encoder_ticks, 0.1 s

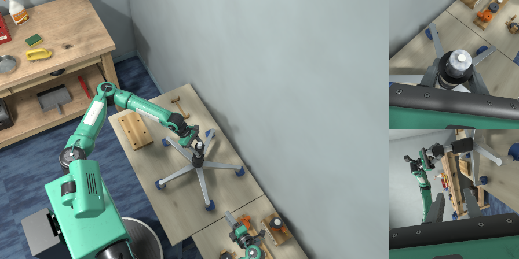R joints 29 47 -18 96 -57 78 23, 569 -246 281, 1 97 -26, -1 -26 -97, 36. L joints 82 50 -89 105 -92 42 -7, 641 124 251, 34 -61 -72, -87 -49 0, 49. Torso joints 711. Base. Camera 182 -493 1781, 28 41 -87, 86 -51 4
2373,2582,1844,3141,1396,2939,2313,36,2981,2616,1036,3246,1007,2531,1966,49,711,0,0,2048

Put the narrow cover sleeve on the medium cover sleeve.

2373,2582,1844,3141,1396,2939,2313,36,2953,2612,1029,3237,988,2507,1959,44,711,0,0,2048
